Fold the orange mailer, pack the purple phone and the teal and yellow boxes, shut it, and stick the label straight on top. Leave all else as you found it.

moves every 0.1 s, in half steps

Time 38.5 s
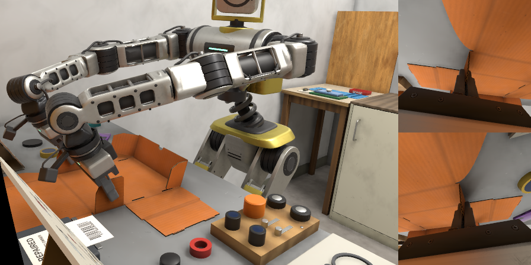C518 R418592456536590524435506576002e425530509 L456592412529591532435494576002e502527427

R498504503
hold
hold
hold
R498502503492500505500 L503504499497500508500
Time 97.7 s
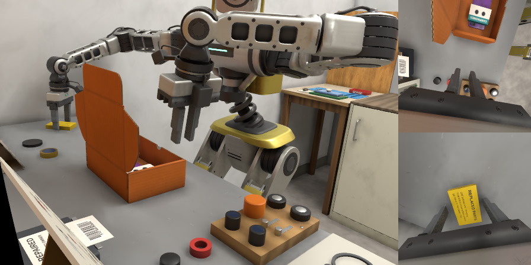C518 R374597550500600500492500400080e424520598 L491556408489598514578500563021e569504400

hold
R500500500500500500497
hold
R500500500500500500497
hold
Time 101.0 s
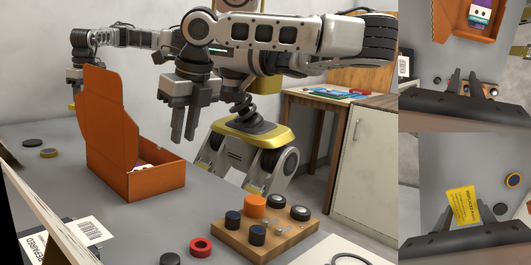C518 R408572519500600500460500408055e420516592 L491556408489598514578500563021e569504400

R578496431500524500500
R576496430498524499500
R574498426498522499500
R570498424498520499500e473488409
R569498423498520499500e479484403
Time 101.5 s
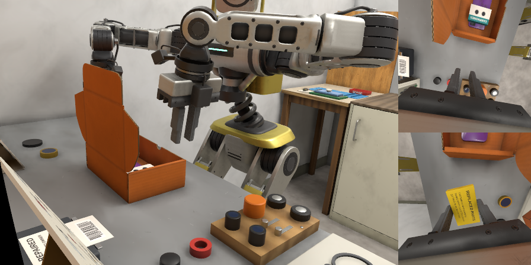C518 R429571499500600500442500418055e411514571 L491556408489598514578500563021e569504400

R565500421500522500500
R561502416500520500500
R558502414498520499500
R555502411498520499500
R552508412498518499500
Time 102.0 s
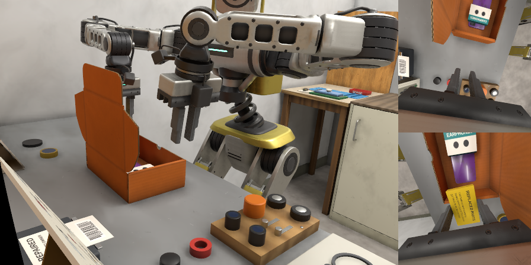C518 R444571477500600500429500430055e410512541 L491556408489598514578500563021e569504400

R545528422500514500500
R537550438500512500500
R520576465498508499500e513532458
R505592489
R498578499
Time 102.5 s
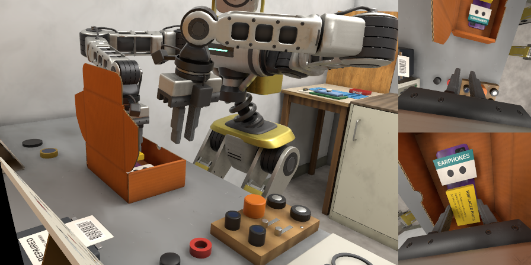C518 R452590464500600501422501437055e415520524 L491556408489598514578500563021e569504400

R499552502
R499524502
hold
hold
R500502500500500500516
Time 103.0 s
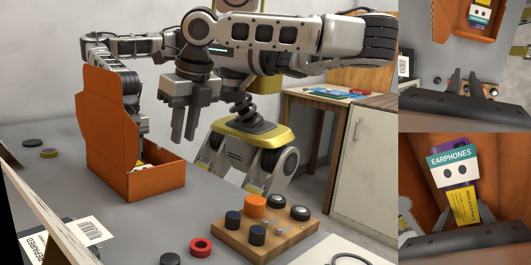C518 R452594464500600500423500437058e415524524 L491556408489598514578500563021e569504400

hold
hold
hold
R500476500
R500434500
R498406499499496502494
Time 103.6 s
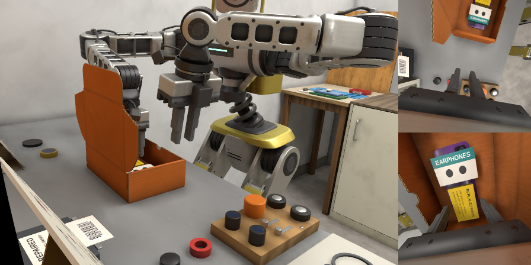C518 R452588464500600500422500437071e415520524 L491556408489598514578500563021e569504400

R499396497500488504500
R502396497499476509479
R503400495497460512500
R503406492497448515483
R503410492496446517500
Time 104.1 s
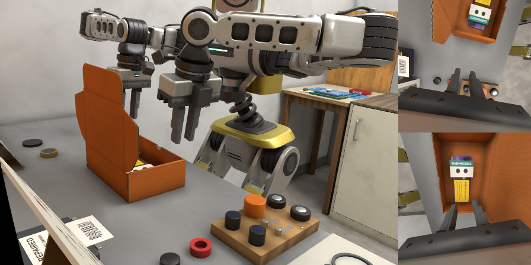C518 R452560463492600496445492417031e416505524 L491556408489598514578500563021e569504400

R501412491496446517483
R502414489496446517500
R499420487497448515492e513454501
R495426485499452513500
R489434481500456514495
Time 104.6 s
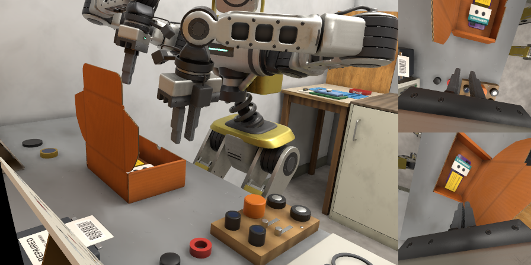C518 R452537460481597486493485401003e419493524 L491556408489598514578500563021e569504400

R480444475501460513500
R475452472502462511500
R471456472505466510500
R463468465503472509500
R452484457503480507500
